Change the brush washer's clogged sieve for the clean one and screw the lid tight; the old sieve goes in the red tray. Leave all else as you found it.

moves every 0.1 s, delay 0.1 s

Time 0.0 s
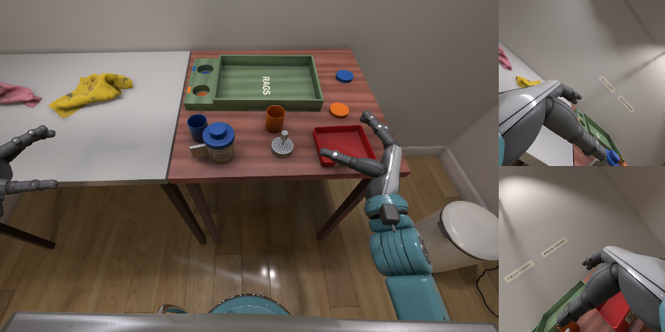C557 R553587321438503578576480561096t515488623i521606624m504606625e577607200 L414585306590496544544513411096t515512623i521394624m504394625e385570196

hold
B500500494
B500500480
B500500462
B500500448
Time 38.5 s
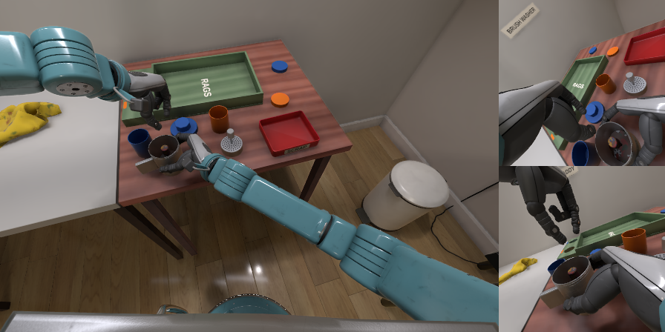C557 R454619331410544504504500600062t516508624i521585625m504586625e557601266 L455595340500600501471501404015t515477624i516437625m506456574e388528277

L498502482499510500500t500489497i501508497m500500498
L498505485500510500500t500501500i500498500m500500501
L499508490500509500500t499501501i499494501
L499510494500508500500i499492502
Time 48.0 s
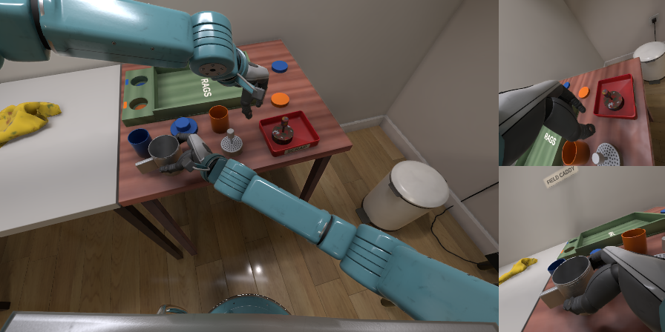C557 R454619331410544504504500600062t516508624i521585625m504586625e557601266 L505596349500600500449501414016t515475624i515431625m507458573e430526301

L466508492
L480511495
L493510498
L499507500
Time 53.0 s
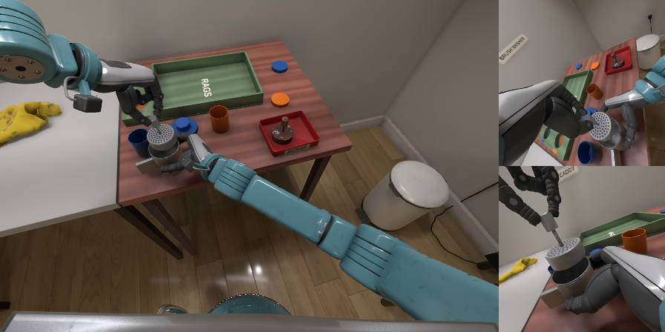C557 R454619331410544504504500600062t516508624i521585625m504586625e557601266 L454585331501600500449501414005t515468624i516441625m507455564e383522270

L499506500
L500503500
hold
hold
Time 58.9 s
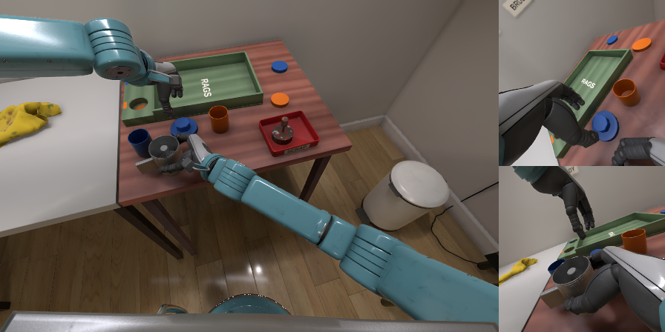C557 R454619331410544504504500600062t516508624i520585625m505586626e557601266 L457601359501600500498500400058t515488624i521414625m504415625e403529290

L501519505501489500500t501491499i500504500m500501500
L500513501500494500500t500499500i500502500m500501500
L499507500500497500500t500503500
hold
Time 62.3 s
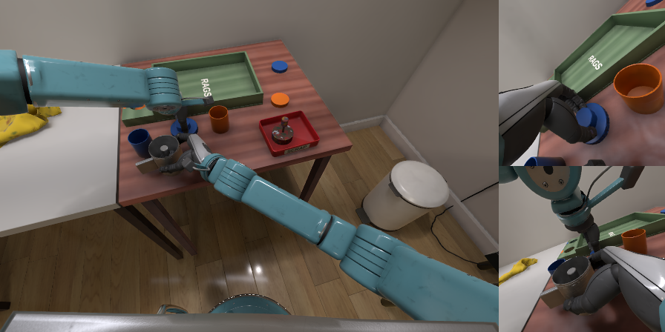C557 R454619331410544504504500600062t516508624i521584625m504586626e557601266 L457622362500600500535500406037t515481624i521429625m504429626e414541297

Lt501489498i500505499m500503499
Lt501480496i499509498m500506498
Lt501479495i499511497m500507497
L500499500t501479495i499513496m500509497
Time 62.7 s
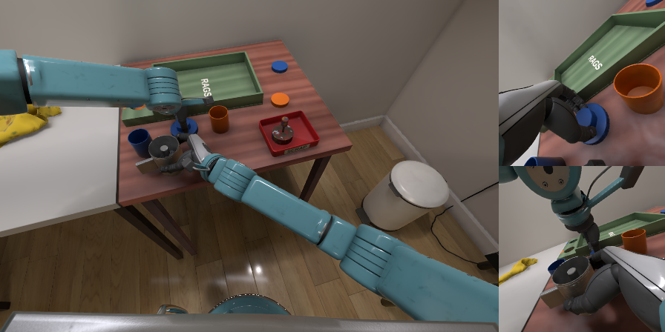C557 R454619331410544504504500600062t516508624i521584625m504586626e557601266 L457622362500600500535500406035t515480624i521430626m504430626e414541297

L500495500500498500500
L500488500500496500500i500513497e502491501
L500479500500493500500e503486502
L500471500500490500500e503484502
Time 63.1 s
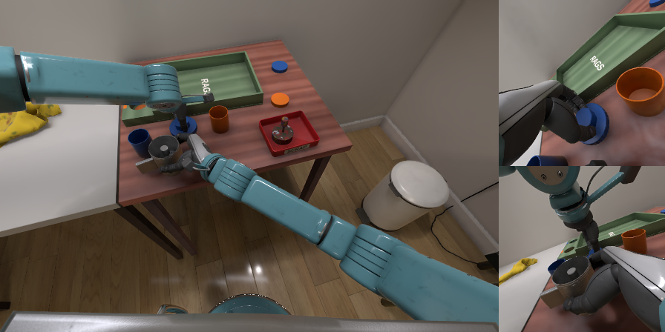C557 R454619331410544504504500600062t516508624i521584625m504586626e557601266 L457619362500600500538500408033t515479624i521431625m503430625e414540297

L500467499500488500500e503483501
L500465498500487500500
L500466492500485500500
L499470485500484501500
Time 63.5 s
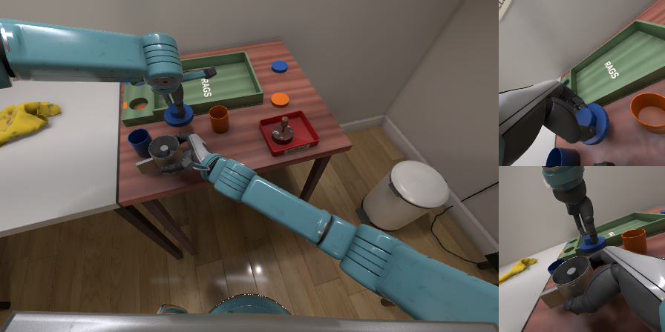C557 R454619331410544504504500600062t516508624i521584625m504586626e557601266 L457606362500600500553500415033t515479624i522431625m503430625e415532298

L498477476499483501500
L497486467499483500500e496489497
L496493459500483500500e493492496
L495499454500483500500e492497496
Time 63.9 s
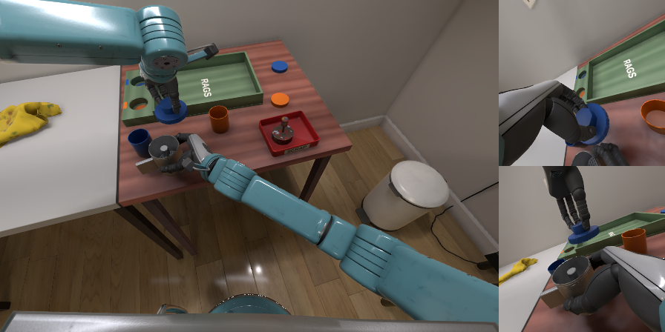C557 R454619331410544504504500600062t516508624i521584625m505586626e557601266 L456595352500600500573500431033t515479624i522431625m503430625e415527297

L495502456499483500500e494500497
L496505463499485500500
L497508477499490500500
L499509490499494500500
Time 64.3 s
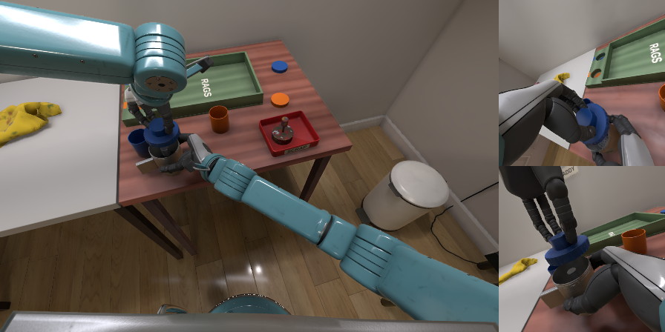C557 R454619331410544504504500600062t516508624i521584625m504586626e557601266 L454596334500600501587500451033t515479624i522431625m503430625e412526295

L500507497499496500500
L500504499
L500502500
hold
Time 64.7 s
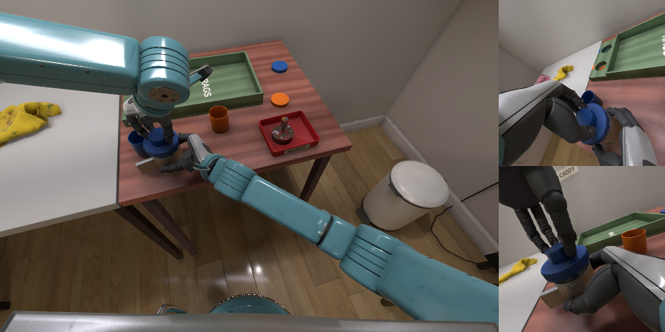C557 R454619331410544504504500600062t516508624i521584625m504586626e557601266 L454598331500600500590500457033t515479624i522431625m503430625e412528296

hold
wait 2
L500503501
L499506502
L499507501
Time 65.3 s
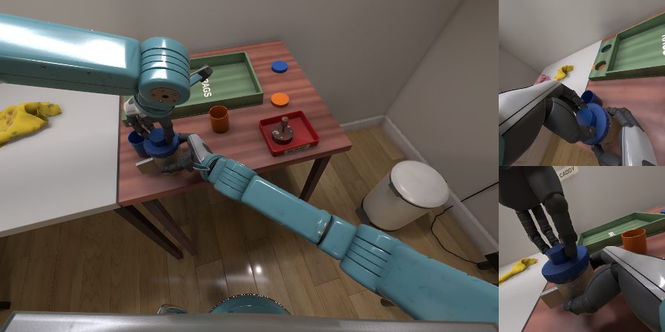C557 R454619331410544504504500600062t516508624i521584625m504586626e557601266 L454599331500600500590500456033t515479624i522431625m503430625e412529296

L500507501
L500507500
L500506500500501500500
L500503500500506500500
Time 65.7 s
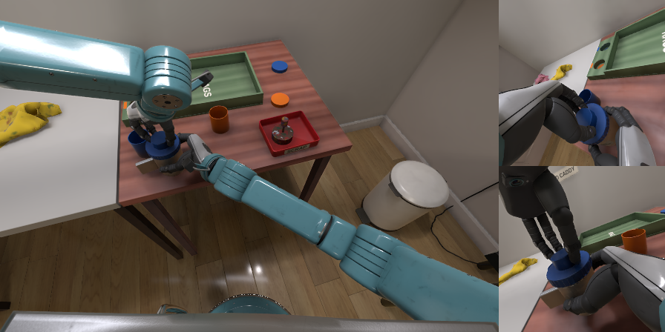C557 R454619331410544504504500600062t516508624i521584625m504586626e557601266 L454602332500600500590500456033t515479624i522431625m503430625e413531296

L500502500500513500500
L500502500500524500500e485494492
L501503500500536500500
L501503499500546500500e469493480
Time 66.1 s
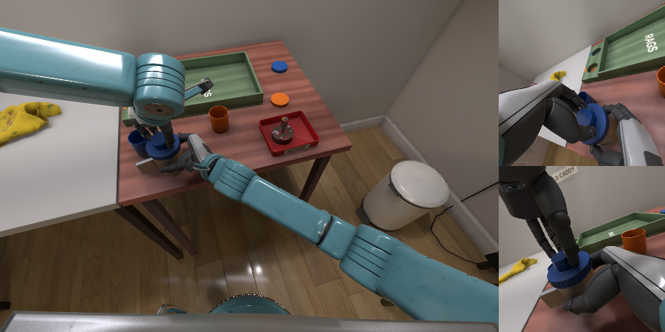C557 R454619331410544504504500600062t516508624i521585625m504586626e557601266 L454602332500600500580500440033t515479624i521431625m503431625e409529294

L501503499500552500500
L500503499500555500500e461497468
L500503498500556500500t502479495m501507498
L500503498500554500500
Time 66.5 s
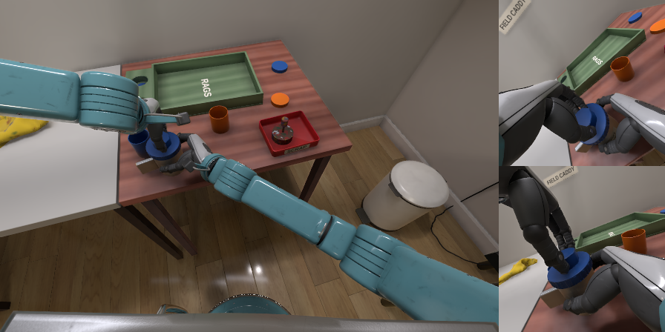C557 R454619331410544504504500600062t516508624i521585625m504586626e557601266 L454603332500600500519500402033t515479624i521431625m503431625e395527284

L500503498499551500500e483493479
L500503498500542500500e494484489
L500503498500531499500
L500503498500526499500
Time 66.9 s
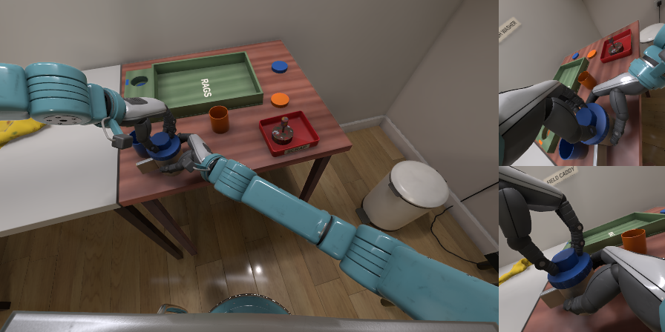C557 R454619331410544504504500600062t516508624i521584625m504586626e557601266 L455603331499600499455499411033t516479624i521431625m504431625e387523275

L499503499500524500500e505491502
L499503500500524500500e499506501
L499503500500526500500e493525499
L499503500500528500500e493532500
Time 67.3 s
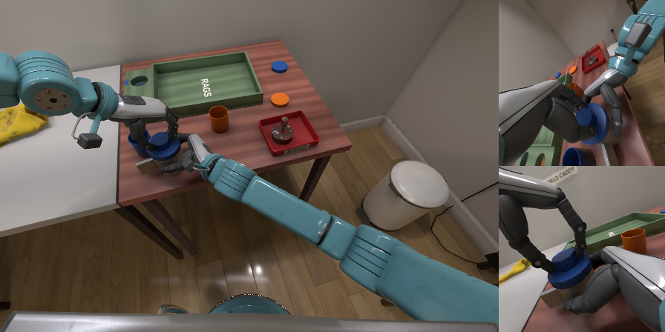C557 R454619331410544504504500600062t516508624i521584625m504586626e557601266 L454603330500600500422500437033t516479624i522431625m504431625e387520275

L499502499500529500500e498532504
L499503499500533500500e503531508
L498503499500542500500
L498503499499551500500
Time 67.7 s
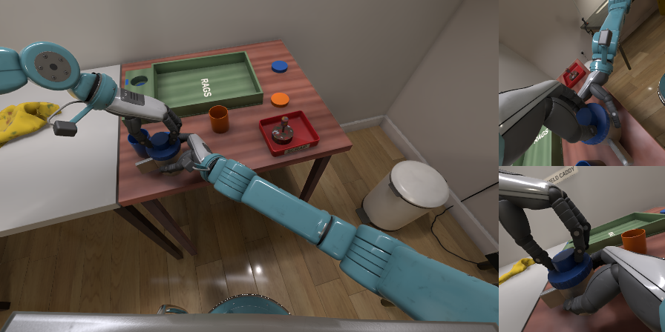C557 R454619331410544504504500600062t516508624i521584625m504586626e557601266 L454602330500600500405500470033t517479624i522431625m504431625e386533276

L498503500499555500500t499479495i499513496
L498503500500556500500e539508533
L499503500500556500500
L499503500500555500500e544502529
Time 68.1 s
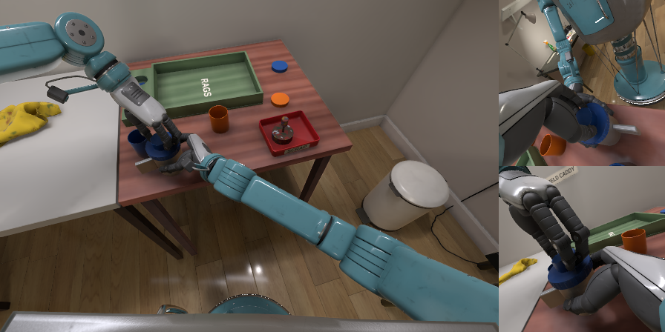C557 R454619331410544504504500600062t516508624i521584625m504586626e557601265 L453603330500600500414500551033t516479624i521431625m504431625e398539288

L499503501500555500500e544497525
L499503501500551501500
L499502501500541501500
L499502501500528501500
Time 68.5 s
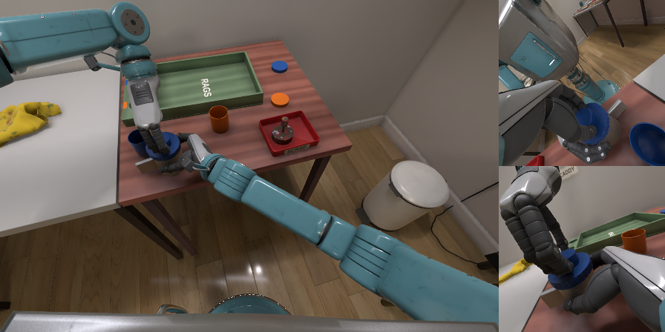C557 R454619331410544504504500600062t516508624i521584625m504586626e557601266 L453603330501600500468500595033t516479624i521431625m504431625e415538298

L500502501500514501500
L500502500
L500502500500501500500
hold
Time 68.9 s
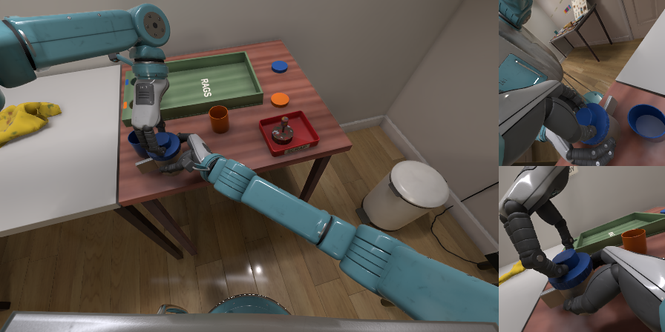C557 R454619331410544504504500600062t516508624i521584625m504586626e557601266 L453603331500600500501500600033t516479624i521431625m504431625e420539299

Lt499487497i499508498m501504499
Lt500498500i500501500m500501500
L500502500500498500500t500501500i500499500m500499500
L500502500500495500500t500501500i500499500m500499500e499498500
L500502500500490500500t500502500i500498500m500498500
L500501500500481500500t500502500i500497500m500497500
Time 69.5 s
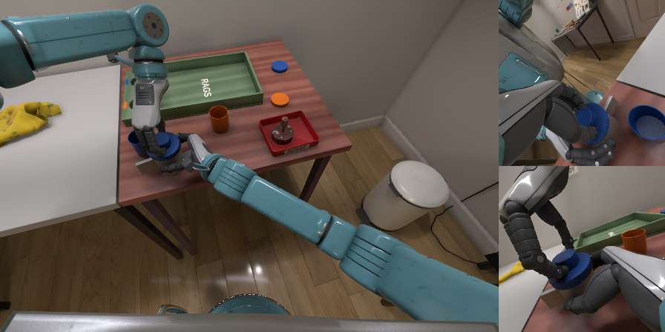C557 R454619331410544504504500600062t516508624i521584625m504586626e557601266 L453603330500600500498500600037t516481624i521429625m504429625e419538299

L500501500500471500500t500506500i500492500m500491500
L500501500500460500500i500490500m500490500e473501488
L501501499500453499500t500505500i500491500m500491500
L501501499500449499500t500502500i500493500m500494500e460498477
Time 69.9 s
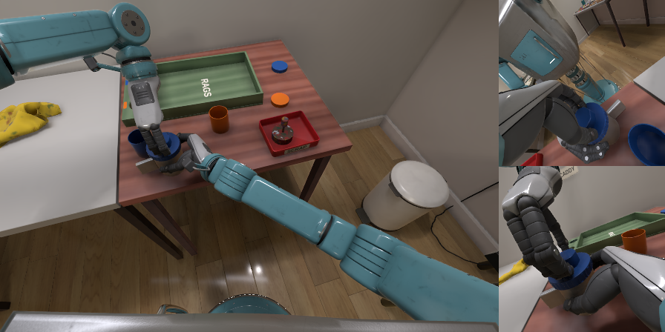C557 R454619331410544504504500600062t516508624i521584625m504586626e557601266 L453603330499600500457500590048t516485624i521423625m504422625e412539296

L501500500500448499500t500499500
L501500500500449500500
L500500500500449500500i499501500e465493470
L500500500500449499500i500503500m500501500
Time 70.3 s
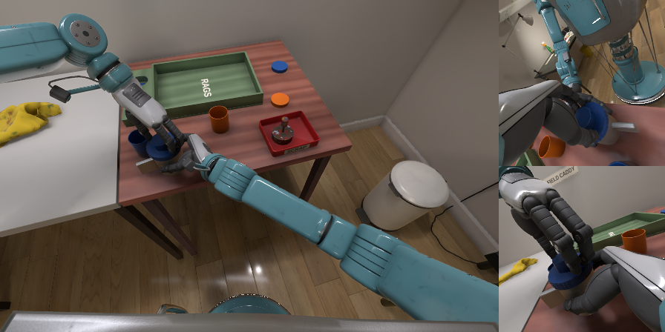C557 R454619331410544504504500600062t516508624i521584625m504586626e557601266 L453604330499600500411500545055t515487624i521417625m504417625e395538285

L500500500500452499500i500504500m500502501e476486473
Rm499488498 L501500500500459500500i500503500m500503501
L501500500500466500500t500496500i500503500m500501500e494480490
L501501500500468499500t500488499i500507500m500503500
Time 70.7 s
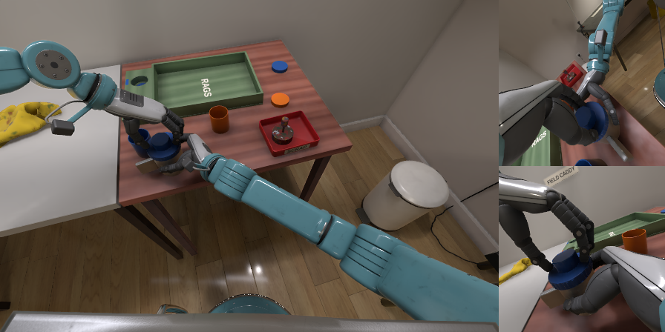C557 R454619331410544504504500600062t516508624i521584625m504586626e557601266 L453603330499600500403499474052t515486624i521419625m504418625e385532275

L501501500500469499500t500501500i500500501e498490495
L501501500500471500500t500504500i500498500
L500501501500471500500t500507500
L500501502500467500500t500504500i500497500
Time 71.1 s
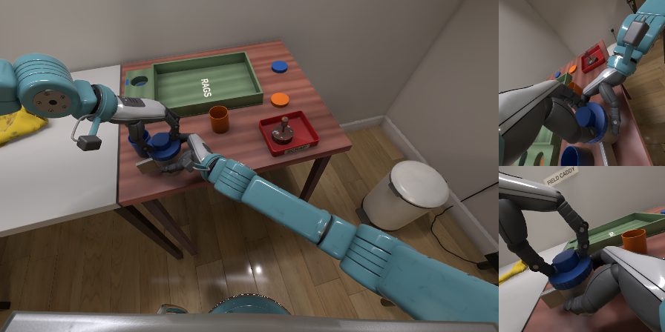C557 R454619331410544504504499600062t515508624i521584625m503586626e557601266 L454603330500600500429500430046t515483624i521423626m504421625e384527272

L500501502500461500500m499499500
L499500502500457500500t500500501
L499500502500453500500t500499500e519506523
L500500502500450500500t500499500
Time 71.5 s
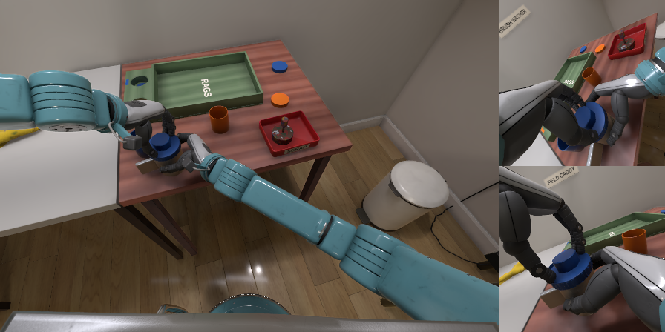C557 R454619331410544504504500600062t516508624i521584625m503586626e557601266 L454603330500600500468500405051t515486624i521420625m504421625e386531275

L500500502500448501500i500501500e534502534
L500500501500448501500
L500500501500449501500e540506530
L500500501499452500500
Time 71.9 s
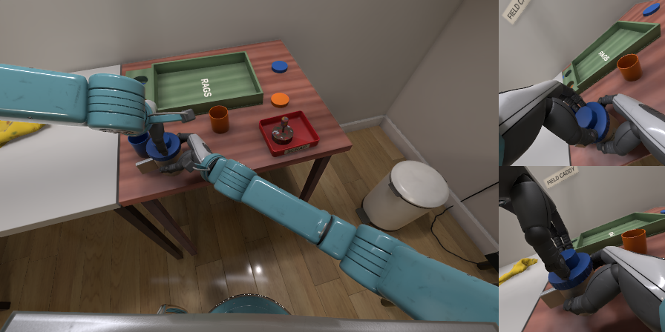C557 R454619331410544504504499600062t516508624i521584625m503586626e557601266 L454603331500600500549500413050t515485624i521420626m504420625e399533288

L500500500499461500500
Rt502535493 L500501499500473501500
L500501500500487501500
L501500500
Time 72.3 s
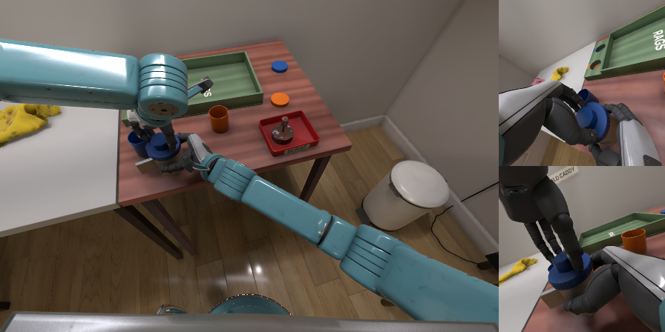C557 R454619331410544504504499600062t515508624i521584625m503586626e557601266 L454603331500600500589500454050t515485624i521421626m504420625e410536295

hold
L500500500500500500500
Lt500496500i500504500m501504500
Lt500495500i500505500m501505500
Li500505500m500505500
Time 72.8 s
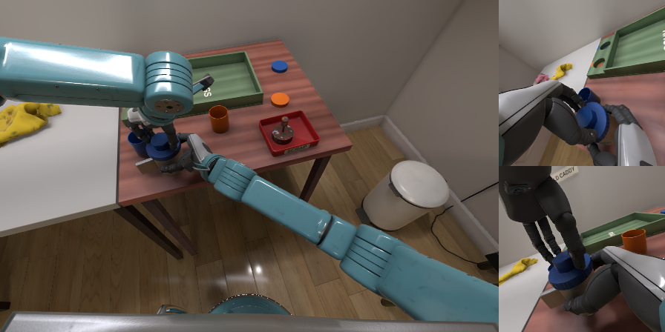C557 R454619331410544504504500600062t515508624i521584625m503586626e557601266 L454603331500600500590500457049t515485624i521421626m504421625e411536296

Lt500496500i500506500m500505500
Lt500496500i500506500m500505500
Lt500496500i500506500m500505500
L500500500500503500500t500501500i500501500m500505500e499495499
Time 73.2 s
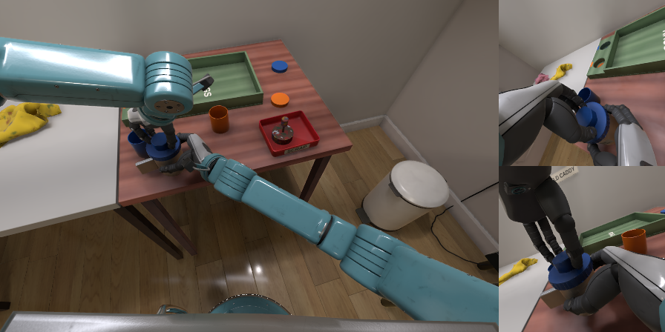C557 R454619331410544504504500600062t515508624i521584625m503586626e557601266 L454603331500600500590500457038t515480625i521428626m504428625e411536296

L500500500500513500500t500495499i500504499m500501500
L501501500500526500500t501487497i499509498m500502499
L501501500500539500500t500480496i499512497m500504498
L500500500500547499500t500485497i500510498m500503499e467491478
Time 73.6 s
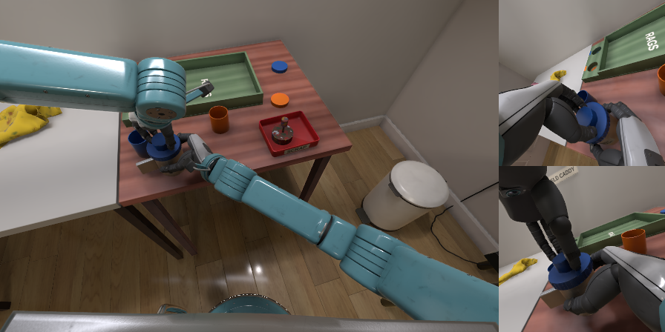C557 R454619331410544504504500600062t515508624i521584625m503586626e557601266 L454603331500600500583500445036t516480625i521429626m504430626e408535294

L500501499500551499500
L500501499500552500500t499485497i500511498m500504499
L500501499500552500500t500483496i499513497e465496466
L500501499499551500500t500481495i499514496m501505498
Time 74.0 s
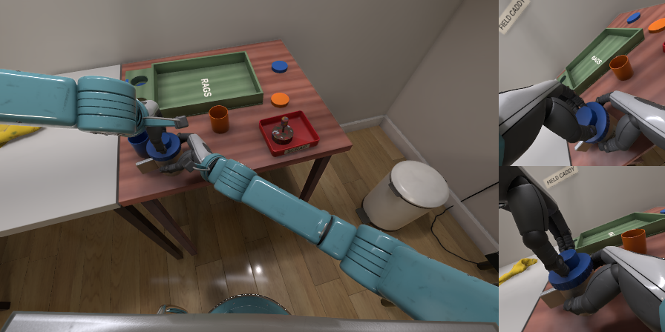C557 R454619331410544504504500600062t515508624i521584625m503586626e557601266 L454603331500600500519500402034t516479624i521429626m504430625e393532283

L500501499499547500500
L500501499499543500500e491487487
L500501499500538500500m500506498
L500501500500532500500
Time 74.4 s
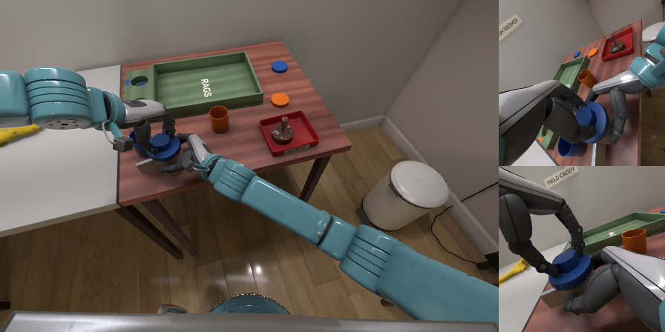C557 R454619331410544504504500600062t515508624i521584625m503586625e557601266 L454604330500600499450499413034t515478624i521429625m504429625e384529273

L500500500500528500500
L500500500500527500500e500511502
L500501500500530500500
L499501500500535500500
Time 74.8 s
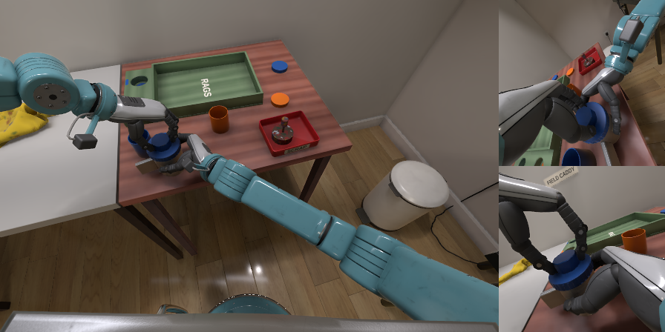C557 R454619331410544504504500600062t515508624i521584625m503586625e557601265 L454604330500600500418500443034t515478624i521429625m504429625e384528273

L500500500500538501500
L500500500500543500500
L499501500500549500500
L499501500501552500500e531509530
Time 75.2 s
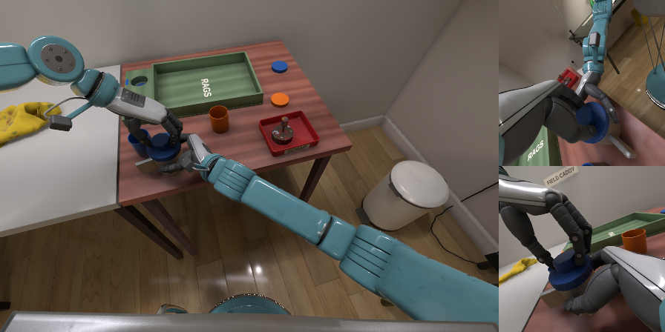C557 R454619331410544504504500600062t515508624i521584625m503586625e557601265 L454604330500600499400500495034t515478624i521429625m504429625e388536278

L500500499501553500500
L499501500500552501500
L499501500500552501500e542502527
L499501500500552501500
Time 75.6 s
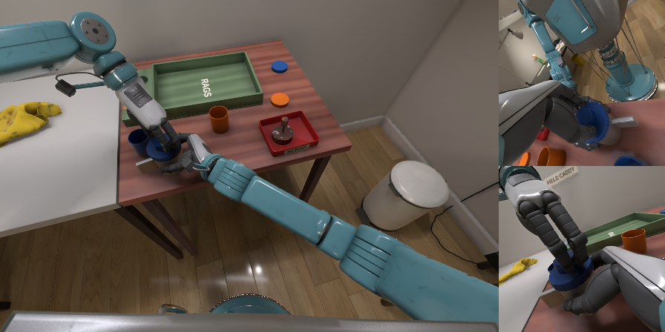C557 R454619331410544504504500600062t515508624i521584625m503586625e557601265 L454604331501600500425501566034t515478624i521429625m504430625e403540291

L499501500500551501500
L499500500500542501500e528497512
L499500500500530500500t499481496
L499500500500516500500
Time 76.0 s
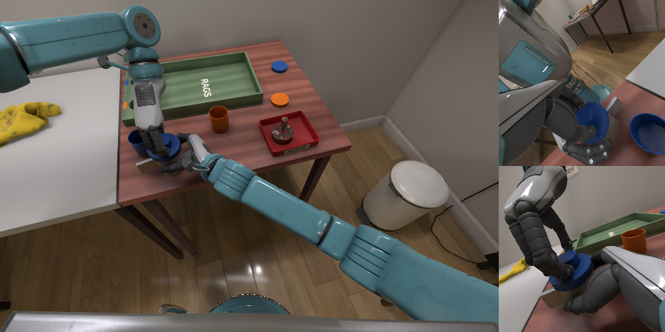C557 R454619331410544504504500600062t515508624i521584625m503586625e557601265 L453604331500600500487500599034t515478624i521429625m504430625e418539299

hold
hold
Rt502541491i500475497m501486498 Lt501485497i500510498m501504499
Rt503547487i500471495m501483497 L500500500500499500500t500495499i500503499m500501499
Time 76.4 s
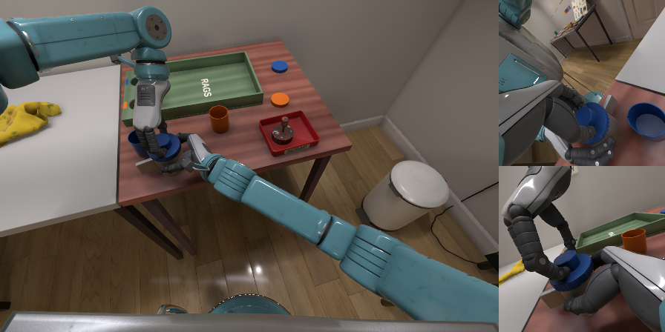C557 R454619331410544504504500600062t515508624i521584625m503586625e557601265 L453604331500600500501500600034t514479624i521430625m504430625e420539300

Rt503548487i500470495 L500500500500496500500t500501500i500499500m500499500
Rt503548486i499470494 L500500500500492500500t500501500i500499500m500499500
L500500500500483500500t500501500i500498500m500498500
L500500499500473500500t501502500i500497500m500497500e483499493
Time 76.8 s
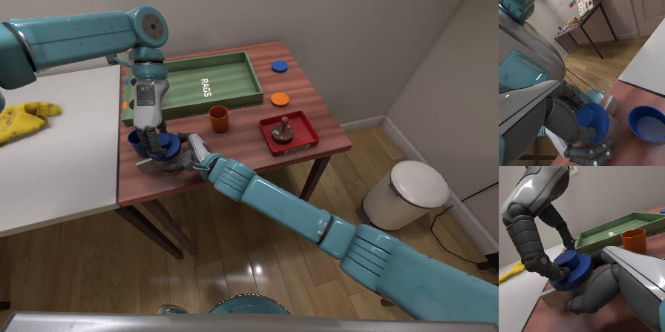C557 R454619331410544504504500600062t515508624i521584625m504586625e557601266 L453604331500600500495500600037t513481624i521429625m504428625e419539299

L500500499500461500500t501505500i500494500m500494500
L500500500500451500500t501506500i500494500m500494500
L500500500500447499500t501504500i500495500e458499477
L500500499500447499500t501501500
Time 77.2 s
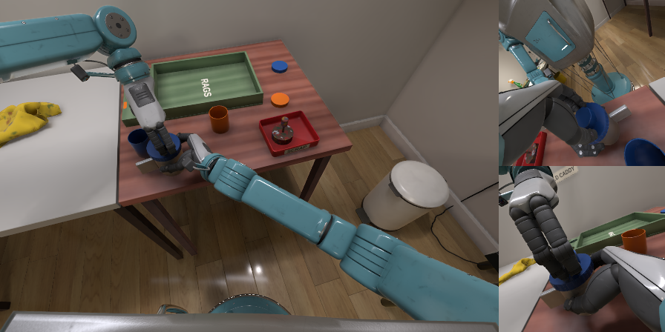C557 R454619331410544504504500600062t515508624i521584625m504586625e557601266 L453604330499600500435500576049t514486624i521423625m504422625e409540294

L501500499500446500500i500498500e459494469
L501500500500446500500
L500500500501447499500e469489469
L500501500501449500500
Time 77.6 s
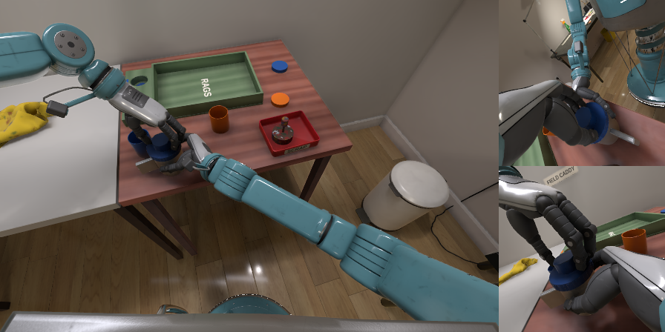C557 R454619331410544504504500600062t515508624i521584625m504586625e557601266 L454604330499600500400499506050t515486624i521421625m504421625e392537282

L501500500500457499500e487481483
L501500500500466499500
L501501500500470499500
L501501500500471499500e497496495
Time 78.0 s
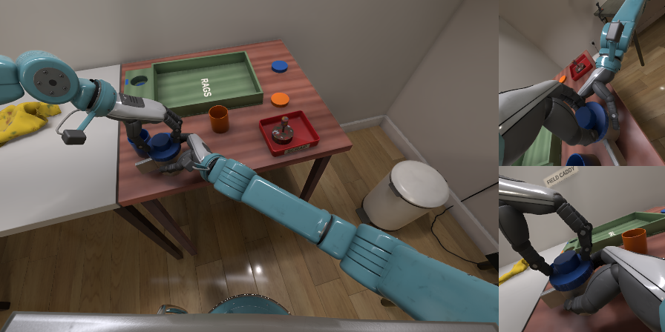C557 R454619331410544504504500600062t515508624i521584625m504586625e557601266 L454604330499600500414499449050t515486624i521420625m504421625e385529273

L501500500499470500500e495511495
L500500501499468500500e495520496
L500501502501467500500e498523499
L500501502501460500500e503521506
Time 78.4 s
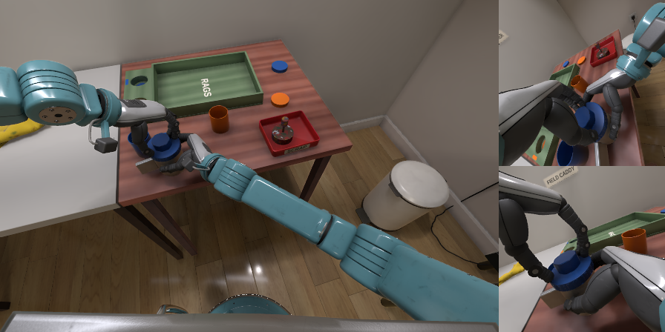C557 R454619331410544504504500600062t515508624i521584625m504586625e557601266 L454604330500600499440499420050t515486624i521420625m504421625e383532272

L499500502500452500500i499500501
L500500502500456500500
L500500502501466501500
L500500500500480501500
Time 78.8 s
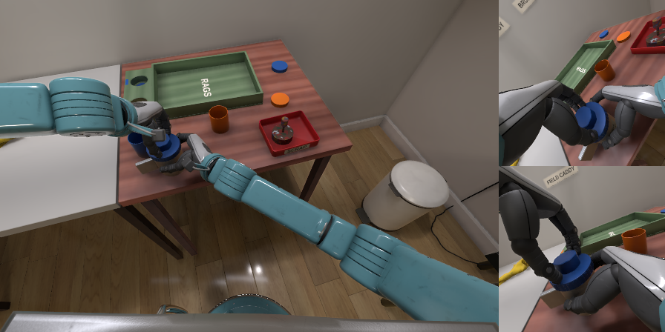C557 R454619331410544504504500600062t515508624i521584625m504586625e557601266 L454604330501600500498500400050t515486624i521420626m504421625e387539277

Li500500499
L500500500500499500500
hold
Lt500498500i501502500m500501500
Lt500495500i501505500m500504500
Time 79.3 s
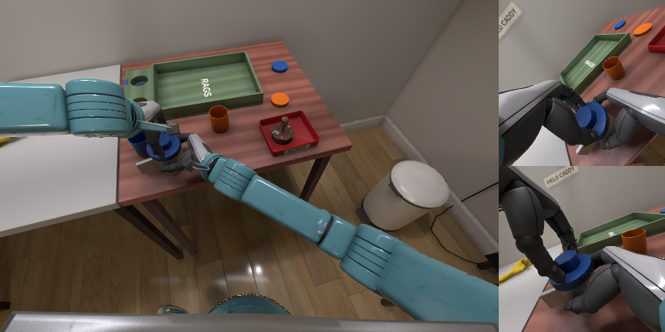C557 R454619331410544504504500600062t515508624i521584625m504586625e557601266 L454604330500600500516500401050t515486624i521421625m504421625e390540280

Rt504548486m501482496 L500501500500499500500t500495500
Lt500495500i500505500m500504500
L500500500500500500500t500496500i500504500m500504500
L500500500500501500500t500496500i500499500m500504500
